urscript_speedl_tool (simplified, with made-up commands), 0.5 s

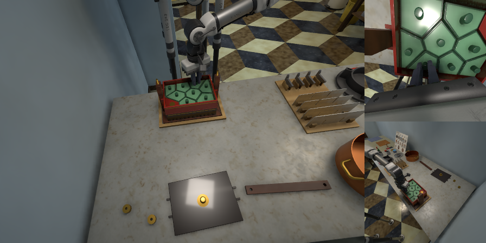R 16 519 566, 0 100 0, -88 0 -47, 14. Base. Camera 623, -8 83 56, 100 9 0

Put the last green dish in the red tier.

speedl(in_tool([0.000, 0.000, -0.014, 0.00, 0.00, 0.00]), a=5)
rq_move(188)
set_base([0.000, 0.000, 0.000])
